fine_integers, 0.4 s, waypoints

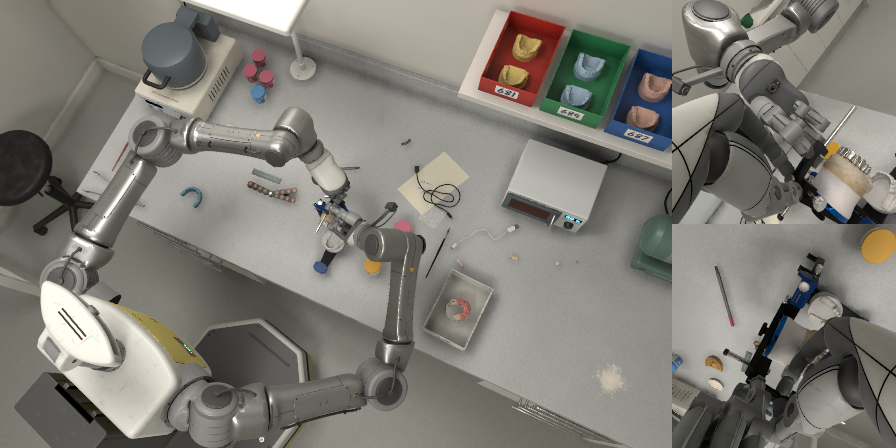R 622 -106 266, 0 100 -5, 0 -5 -100, 0, tips 18 41 122, 21 59 123, 7 49 67, -11 47 60. L 656 -103 277, 4 -5 -100, 20 98 -4, 1, tips 16 -38 134, 18 -61 135, 7 -48 68, -11 -47 60. Base. Camera 359 -541 1599, 17 28 -95, 61 -78 -12
62171,-10642,26580,-16226,29,-40,0,1807,4071,12191,2106,5945,12349,681,4884,6743,-1095,4673,5963,65594,-10350,27726,3166,30793,-654,97,1643,-3751,13377,1758,-6095,13524,694,-4842,6766,-1067,-4682,6009,0,0,0

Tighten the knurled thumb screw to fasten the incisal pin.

62232,-10608,26515,-16249,-9,-70,11,2005,5965,11293,2223,4261,11355,678,4892,6742,-1095,4678,6002,65640,-10284,27734,2528,30896,-533,410,1638,-3597,13341,1745,-6321,13527,689,-4847,6763,-1066,-4688,6009,0,12,0
